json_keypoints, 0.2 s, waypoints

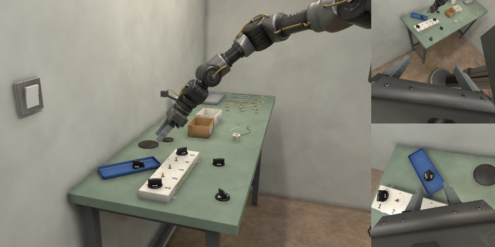R 458 -734 118, 60 -21 -77, -33 -95 0, 50. L 392 63 485, -5 -73 -68, -100 6 1, 110. Camera 904 348 554, -43 -84 -32, -89 45 0
{"right": {"points": [385.5, -709.3, 210.1, 469.4, -701.1, 117.8, 446.6, -767.5, 117.9]}, "left": {"points": [397.7, 151.0, 565.9, 326.9, 66.6, 485.4, 456.7, 59.2, 483.9]}}

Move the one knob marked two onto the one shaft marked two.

{"right": {"points": [340.7, -719.8, 212.8, 422.3, -697.5, 120.8, 410.8, -766.7, 120.5]}, "left": {"points": [398.0, 151.1, 565.9, 327.2, 66.7, 485.2, 457.0, 59.4, 483.8]}}
